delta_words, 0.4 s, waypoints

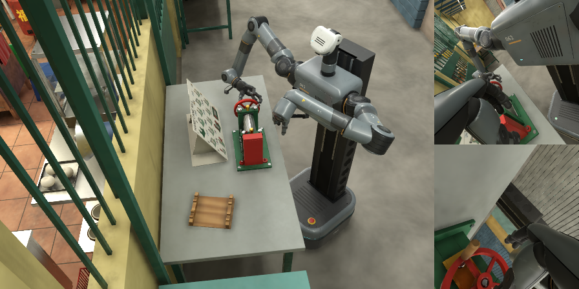R 55 1398 1619, 8 0 -100, 95 31 8, 93, tips 16 -7 123, 29 101 125, 6 103 125, -13 40 61. L 179 1192 1195, -1 100 0, 2 0 -100, 42, tips 17 -17 123, 26 -76 125, 6 -77 124, -13 -40 67. Base. Camera 1547, -7 73 68, 100 9 0

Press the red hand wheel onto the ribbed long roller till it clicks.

R left 5 up 20 away 75 tipaway 0 open 2t501498499i500502500m500501500r500500505 L right 1t500501500i500500500m500500500r500500499 B500500500
